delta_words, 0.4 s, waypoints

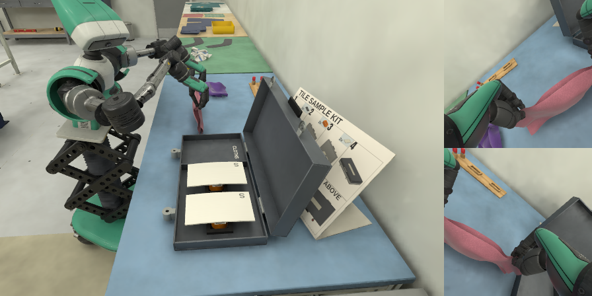R -93 495 1015, 0 100 1, 99 0 11, 0, tips 14 38 124, 22 50 126, 5 50 126, -12 47 121, -28 49 109. L -113 496 1214, 0 100 0, -100 0 -9, 0, tips 15 -34 125, 22 -49 125, 3 -48 126, -13 -47 122, -27 -49 109. Base. Camera 627, 0 58 81, 100 0 0

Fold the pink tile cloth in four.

R right 49 down 44 away 5 tipaway 0t506535482i497478490m500488494r500500500l500501500 L right 49 down 44 away 4 tipaway 0t505463482i497521490m502510494r500499500l500500500 B500500500
